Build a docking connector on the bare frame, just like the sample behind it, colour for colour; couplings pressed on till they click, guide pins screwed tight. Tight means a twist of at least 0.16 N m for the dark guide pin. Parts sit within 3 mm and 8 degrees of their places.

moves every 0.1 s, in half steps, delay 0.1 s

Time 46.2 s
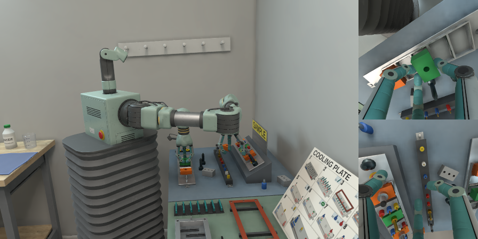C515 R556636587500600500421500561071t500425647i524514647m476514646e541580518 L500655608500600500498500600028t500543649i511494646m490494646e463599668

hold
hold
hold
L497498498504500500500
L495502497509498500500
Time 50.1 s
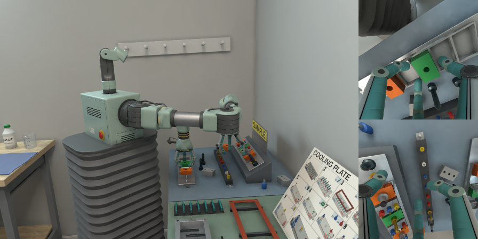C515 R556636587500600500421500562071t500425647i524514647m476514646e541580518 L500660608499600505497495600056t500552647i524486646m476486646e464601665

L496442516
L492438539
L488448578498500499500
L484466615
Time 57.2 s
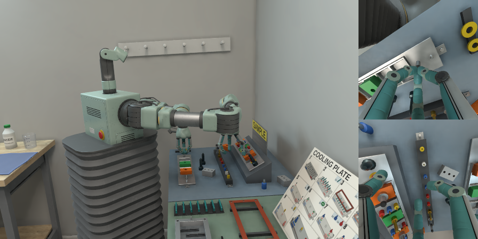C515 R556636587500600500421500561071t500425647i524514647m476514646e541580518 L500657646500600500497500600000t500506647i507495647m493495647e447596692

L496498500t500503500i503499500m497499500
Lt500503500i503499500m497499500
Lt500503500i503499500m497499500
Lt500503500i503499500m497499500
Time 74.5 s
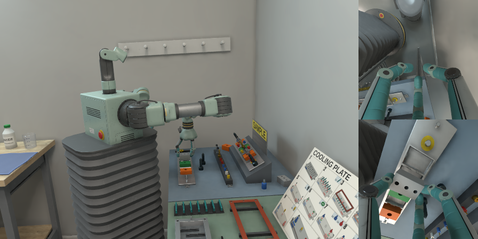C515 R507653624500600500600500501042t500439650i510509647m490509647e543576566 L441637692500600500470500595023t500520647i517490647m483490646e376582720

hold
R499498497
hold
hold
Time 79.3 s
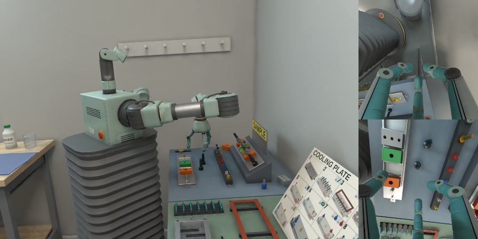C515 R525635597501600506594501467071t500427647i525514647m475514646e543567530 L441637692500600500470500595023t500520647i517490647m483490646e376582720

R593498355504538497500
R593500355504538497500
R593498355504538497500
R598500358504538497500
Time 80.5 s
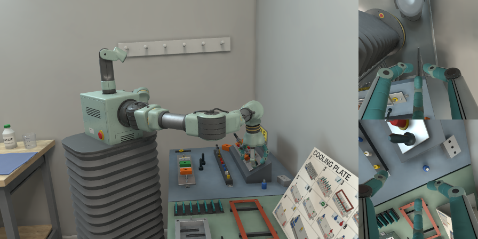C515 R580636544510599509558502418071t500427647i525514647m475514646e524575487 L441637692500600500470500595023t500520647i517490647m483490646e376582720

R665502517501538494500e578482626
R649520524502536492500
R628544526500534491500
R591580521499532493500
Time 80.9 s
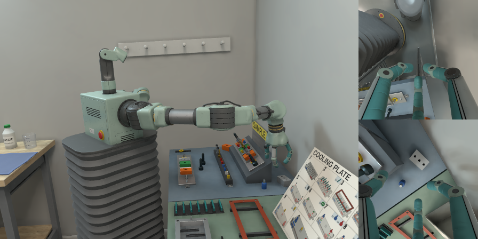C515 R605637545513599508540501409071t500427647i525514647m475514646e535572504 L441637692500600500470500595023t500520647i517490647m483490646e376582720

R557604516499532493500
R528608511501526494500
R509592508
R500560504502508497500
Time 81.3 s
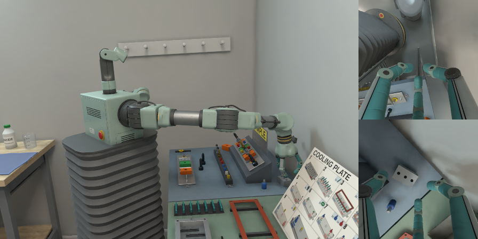C515 R615652547517598505525501403071t500427647i525514647m475514646e541578517 L441637692500600500470500595023t500520647i517490647m483490646e376582720

R495530504501504498500
hold
hold
hold
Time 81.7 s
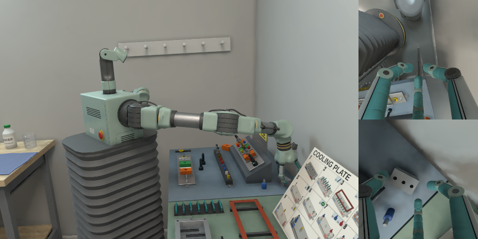C515 R616658548518598505523501403071t500427647i525514647m475514646e541582519 L441637692500600500470500595023t500520647i517490647m483490646e376582720

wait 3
R496494500
hold
hold
R496494500
hold
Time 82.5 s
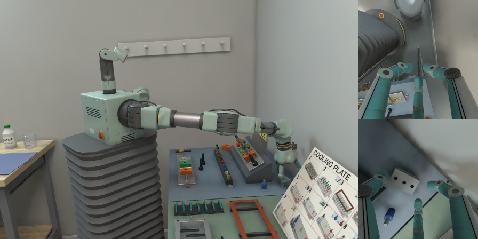C515 R615658548518598505523501403071t500427647i525514647m475514646e541582519 L441637692500600500470500595023t500520647i517490647m483490646e376582720

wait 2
Rt500497500i492495500m508496501
Ri493496501m507496501
Ri493496501m507496501
Ri492495500m508495500
Ri492495499m508495499
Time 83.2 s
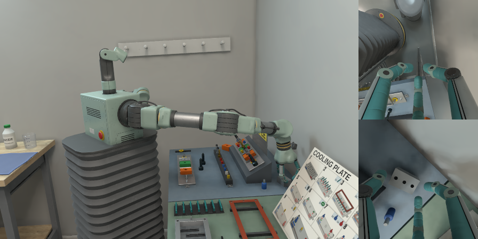C515 R615658548518598505523501403063t500424646i518511648m482511648e541582519 L441637692500600500470500595023t500520647i517490647m483490646e376582720

hold
hold
hold
hold
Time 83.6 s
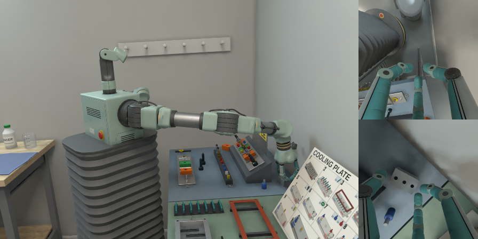C515 R615658548518598505523501403051t500424646i511506647m490506647e541582519 L441637692500600500470500595023t500520647i517490647m483490646e376582720

R496508503498500499500t500498500
R495518502
R495526502
R496526500
R497518501
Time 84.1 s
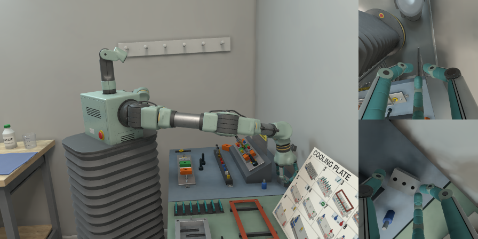C515 R615661548518598504523500403052t500422646i511506647m490506647e541583519 L441637692500600500470500595023t500520647i517490647m483490646e376582720

hold
hold
hold
hold
Rt500510503
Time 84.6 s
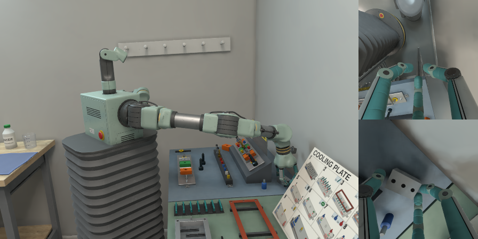C515 R615663548518598504523500403052t500422646i511506647m490506647e541585520 L441637692500600500470500595023t500520647i517490647m483490646e376582720

Rt500512503
Rt500512503
Rt500512502
Rt500512502
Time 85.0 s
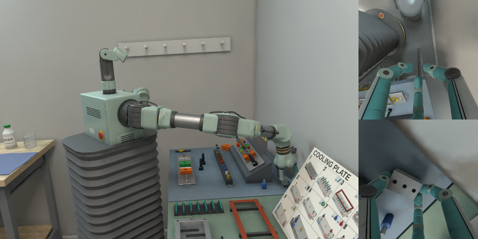C515 R615663548518598504523500403044t500433650i510506647m490506647e541585520 L441637692500600500470500595023t500520647i517490647m483490646e376582720

Rt500512501i499499499
Rt500512501i499497499m500497499
Rt500513501i498495498m500494499
Rt500513500i498493497m502493498
Ri497492497
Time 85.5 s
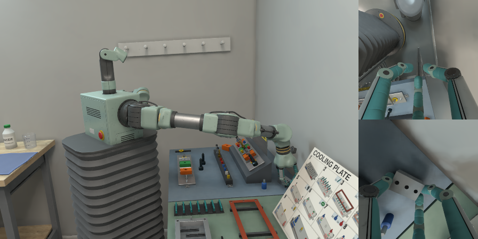C515 R615663548518598504523500403043t500439650i510509647m490509647e541585520 L441637692500600500470500595023t500520647i517490647m483490646e376582720

hold
hold
R496492500
R496484500
R496452500500494500500
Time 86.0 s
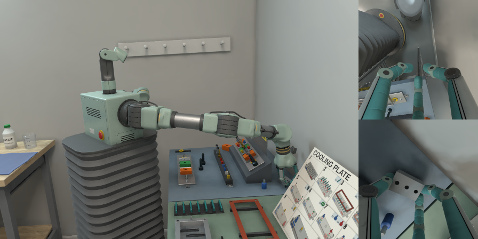C515 R615663548518598504523500403042t500439650i510509647m490509647e541585520 L441637692500600500470500595023t500520647i517490647m483490646e376582720

R496416500500486500500
R493376501500476500500
R485356498500468500500
R460360498500464500500
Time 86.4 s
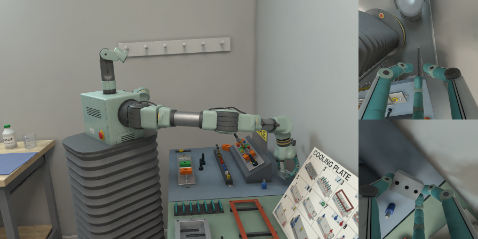C515 R615651548518598506530500405042t500439650i510509647m490509647e541580517 L441637692500600500470500595023t500520647i517490647m483490646e376582720

R432382498500464500500
R395418498500464500500
R366450498500464500500
R342476499500462500500
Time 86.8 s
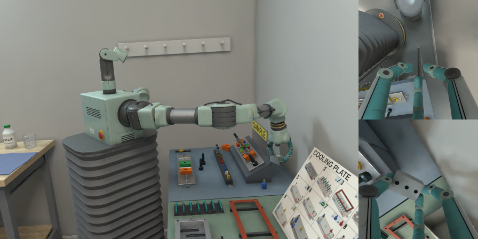C515 R605634548517598509548500412042t500439650i510509647m490509647e536571507 L441637692500600500470500595023t500520647i517490647m483490646e376582720

R332490504500460500500
R328496516499460502500
R331496527499458502500
R332498541499458502500
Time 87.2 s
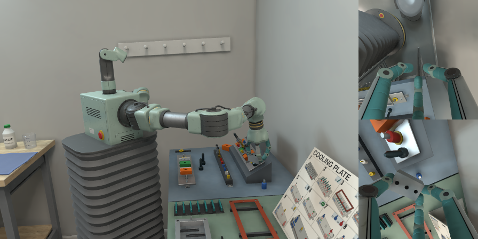C515 R580632549516598512565499424042t500439650i510509647m490509647e526573490 L441637692500600500470500595023t500520647i517490647m483490646e376582720

R337498553501458503500
R343498568501460503500
R349498580501460503500
R356498593501460503500e534484542
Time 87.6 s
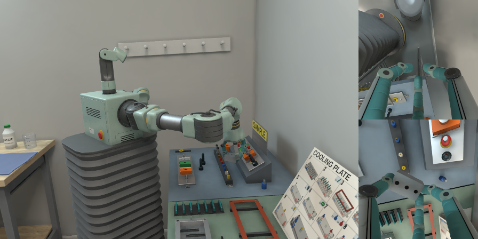C515 R556632557512598515580499440042t500439650i510509647m490509647e520576483 L441637692500600500470500595023t500520647i517490647m483490646e376582720

R363498604501458503500e550470562
R368500612501458503500e566466587
R374498615502458501500
R375498616499458502500
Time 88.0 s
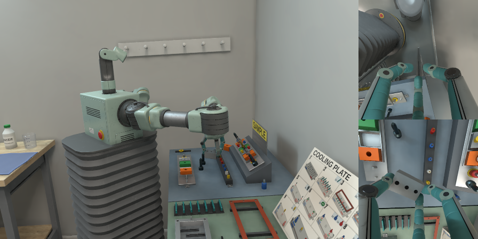C515 R535632573509598517591499459042t500439650i510509647m490509647e527572491 L441637692500600500470500595023t500520647i517490647m483490646e376582720

R379500618500460500500
R384510612501460503500
R394528603502462501500
R413558582501464503500e543520636
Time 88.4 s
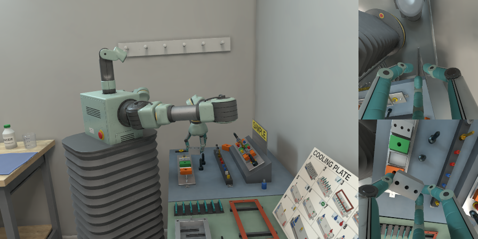C515 R517633591505598518598499479042t500439650i510509647m490509647e538568512 L441637692500600500470500595023t500520647i517490647m483490646e376582720

R434586559502466501500e529538612
R460602535502470501500
R480602516502476501500
R491584504
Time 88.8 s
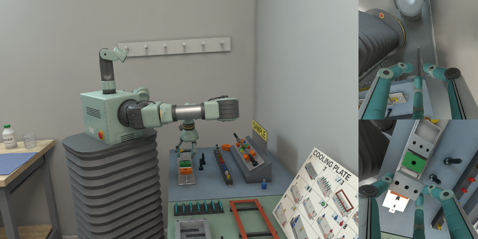C515 R507646601501598518600499497042t500439650i510509647m490509647e544572532 L441637692500600500470500595023t500520647i517490647m483490646e376582720

R497560498
R497532496
hold
hold
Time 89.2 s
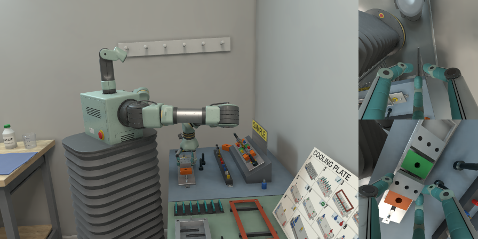C515 R507656601500598519600500502042t500439650i510509647m490509647e544579534 L441637692500600500470500595023t500520647i517490647m483490646e376582720

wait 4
R501498498
hold
hold
R499498497
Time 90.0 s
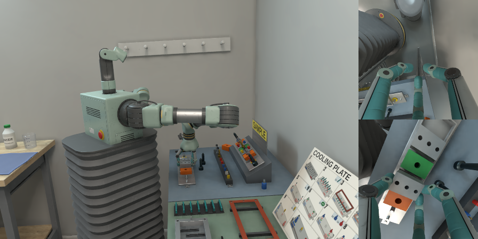C515 R507656601500598519600500502042t500439650i510509647m490509647e544579534 L441637692500600500470500595023t500520647i517490647m483490646e376582720

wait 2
R497500496
R497502496
R496506495
R497508496
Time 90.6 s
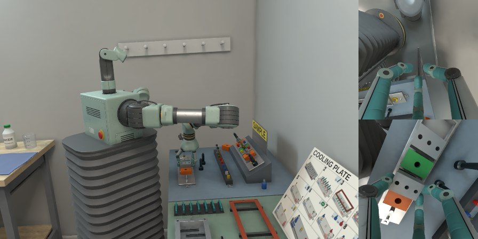C515 R507656601500598519600500502042t500439650i510509647m490509647e544579533 L441637692500600500470500595023t500520647i517490647m483490646e376582720

R497510496
R498510499
R498510499
R498510499
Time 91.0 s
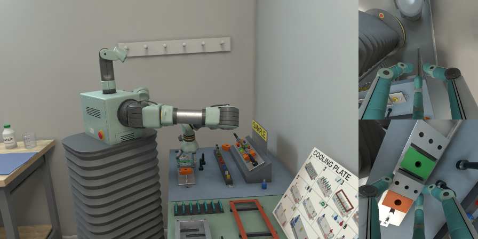C515 R507658600500598519600500502042t500439650i510509647m490509647e544580533 L441637692500600500470500595023t500520647i517490647m483490646e376582720

R498510499
R498512499
hold
R499506497
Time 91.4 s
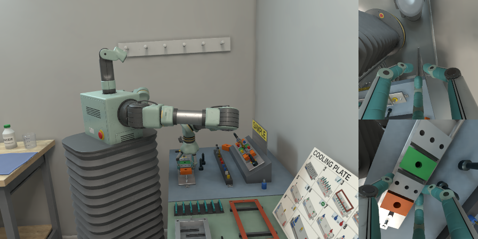C515 R507660600500598519600500502042t500439650i510509647m490509647e544582534 L441637692500600500470500595023t500520647i517490647m483490646e376582720

hold
Rt500511500m501496499
hold
Rt500511501
R498498499m500496500
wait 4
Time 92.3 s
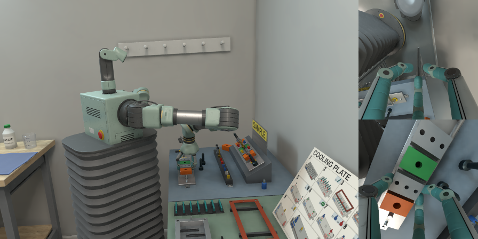C515 R507660600500598519600499501042t500439650i510509647m490509647e544582534 L441637692500600500470500595023t500520647i517490647m483490646e376582720

hold
Rt500490498i503502500m497502500
Ri503501500m497501500
Rt500490498
Rt500490498i503501500m497501500
Rt500493498i503501500m496500500
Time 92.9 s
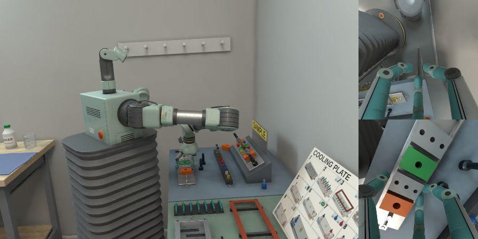C515 R507661600500598519600500502052t500428648i513510647m489510646e544582534 L441637692500600500470500595023t500520647i517490647m483490646e376582720

Rt500494499i503501500
Rt500496499i503502499m496500499
hold
Rt500496499i503502500m497501500
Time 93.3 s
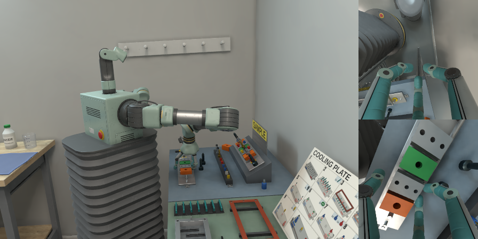C515 R507661600500598519600500502062t500421646i516511646m486510645e544582534 L441637692500600500470500595023t500520647i517490647m483490646e376582720

Ri504503500m496502500
Ri505503501m495504501
Rt500497499i505503501m495505502
Rm495506502
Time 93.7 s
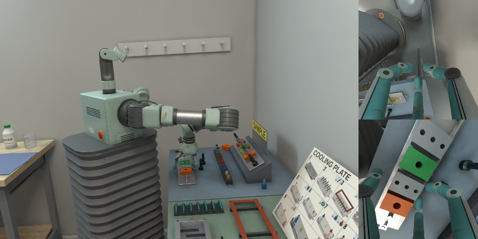C515 R507661600500598519600500502070t500417645i520514646m482512645e544582534 L441637692500600500470500595023t500520647i517490647m483490646e376582720

Rt500497499m495506502
R499496497t500501500i501500500m492506502
R498480499t500506502i501499500m496500501
R500462500500502500500t500509502i501499500m498497500
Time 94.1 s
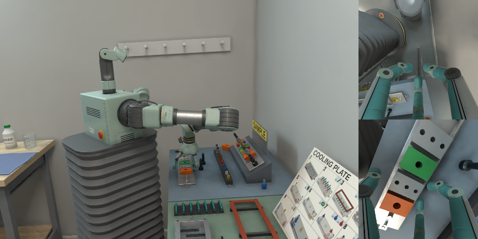C515 R507661600500598519600500502079t500415645i523516647m476519648e544582534 L441637692500600500470500595023t500520647i517490647m483490646e376582720

R510442506498512499500t500508502i501499500m500496499
R525432512496524500500t500506501
R556434527492546502500
R584442543489564503500i501500500
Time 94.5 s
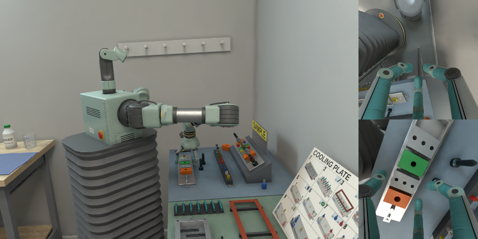C515 R509653601502598518600499495071t500425647i524514647m475515647e544578533 L441637692500600500470500595023t500520647i517490647m483490646e376582720

R608456556486578504500t500501500
R621470563485586506500
R628486565484588507500
R628498565486590508500
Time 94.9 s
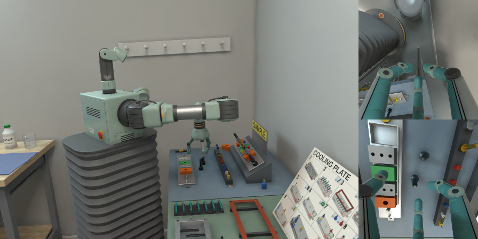C515 R525646610504599509590500456071t500427647i525514647m475514647e545573538 L441637692500600500470500595023t500520647i517490647m483490646e376582720

R624514561488586509500
R611524556491578508500
R587536542494558506500
R559538526498538503500
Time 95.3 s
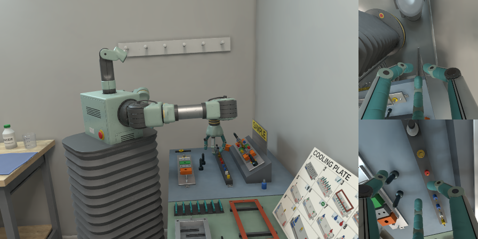C515 R544648619501600501561500421071t500427647i525514647m475514647e545575548 L441637692500600500470500595023t500520647i517490647m483490646e376582720

R530530512
hold
hold
hold
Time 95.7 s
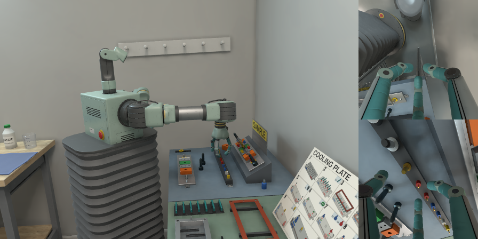C515 R550653622500600500552500414071t500427647i525514647m475514647e545578553 L441637692500600500470500595023t500520647i517490647m483490646e376582720

hold
Rt500519502i492495500m508495500
Rt500528503
Rt500528501
Rt500524499
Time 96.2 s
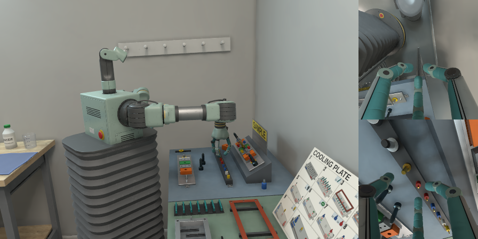C515 R550653622500600500552500414052t500444649i520511647m480511647e545578553 L441637692500600500470500595023t500520647i517490647m483490646e376582720

Rt500521498
Rt500518498
Rt500514498
hold
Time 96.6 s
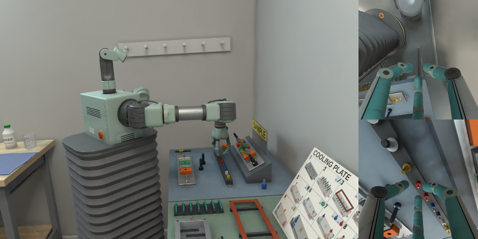C515 R550653622500600500552500414028t500472648i517510647m483510647e545578553 L441637692500600500470500595023t500520647i517490647m483490646e376582720

hold
hold
R500512500
R500526500
R498538499
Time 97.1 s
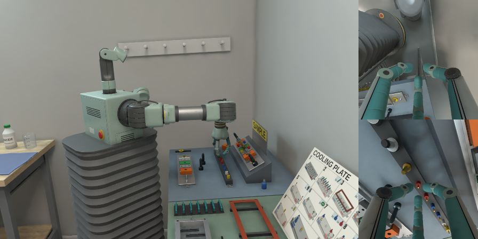C515 R550653622500600500552500414023t500480647i517510647m483510647e545579553 L441637692500600500470500595023t500520647i517490647m483490646e376582720

R498538499
R497528498
R498514499500500500500
hold
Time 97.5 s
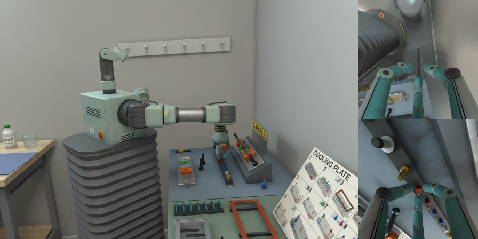C515 R550659622500600500552500414023t500480646i517510647m483510647e545582554 L441637692500600500470500595023t500520647i517490647m483490646e376582720

hold
hold
Rt500504500i496497500m504498500
Rt500505500i495497500m505497500
Rt500505500i495497500m505497500
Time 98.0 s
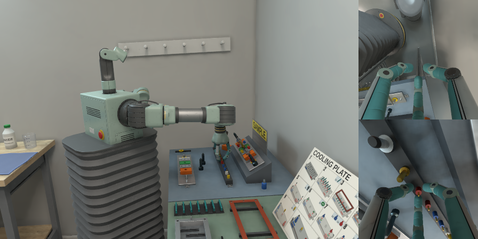C515 R550660622500600500552500414021t500481646i516509647m484509647e545583554 L441637692500600500470500595023t500520647i517490647m483490646e376582720

Rt500505500i494497499m505497499
Rt500505500i494497499m505497499
Rt500501500i498499499m502499499
Rt500504497i493496496m507496496
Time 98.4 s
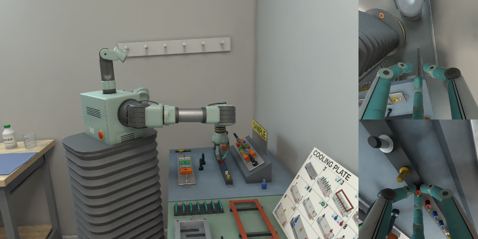C515 R550660622500600500552500414010t500487647i511506647m489507647e545583554 L441637692500600500470500595023t500520647i517490647m483490646e376582720

Rt500508495i488493493m512493493
R499494497t500511494i486492491m514492491
R499476497t500510495
R497454498500504500500
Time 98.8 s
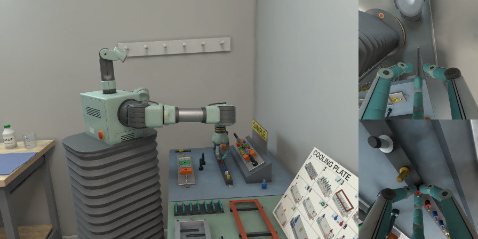C515 R550660622500600500552500414008t500488646i510505647m490506646e545583554 L441637692500600500470500595023t500520647i517490647m483490646e376582720

R482438499500522500500m513493492
R462432499500546500500
R433438501498578499500
R409446502498604499500
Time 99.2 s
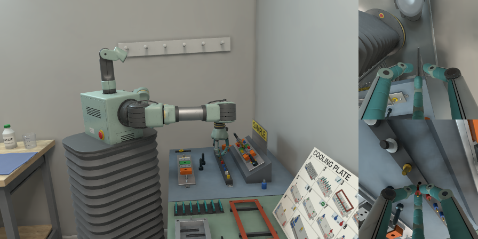C515 R548653622500600500544500410008t500488646i510505646m490506646e545579553 L441637692500600500470500595023t500520647i517490647m483490646e376582720

R392458504498620499500
R384466502500630500500
R380476501500632500500
R378480500500634500500
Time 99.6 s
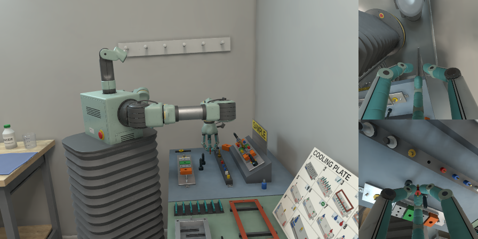C515 R533646623500600500488500401008t500488646i510505646m490506646e545578554 L441637692500600500470500595023t500520647i517490647m483490646e376582720

R377488502500634500500
R377492502500634500500
R377502502500634500500
R380512501500630500500
